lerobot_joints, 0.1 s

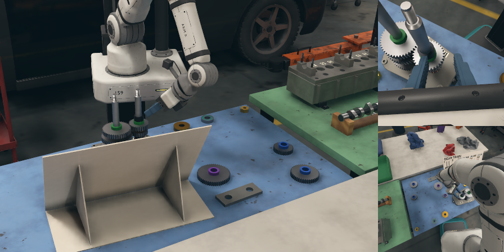R joints -21 38 109 -25 77 -18, 439 44 158, -43 -60 -67, -81 58 0, 39. Torso joints 493. Base. Camera 1887 -135 902, -86 18 -48, 19 98 2
{"j1.pos": -20.6, "j2.pos": 37.7, "j3.pos": 109.2, "j4.pos": -25.1, "j5.pos": 77.2, "j6.pos": -17.9, "grip.pos": 36, "t1.pos": 492.9, "forward.pos": 0.0, "left.pos": 0.0, "turn_left.pos": 0.0}

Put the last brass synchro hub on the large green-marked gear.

{"j1.pos": -21.1, "j2.pos": 39.3, "j3.pos": 106.7, "j4.pos": -15.0, "j5.pos": 80.6, "j6.pos": -11.0, "grip.pos": 66, "t1.pos": 492.9, "forward.pos": 0.0, "left.pos": 0.0, "turn_left.pos": 0.0}
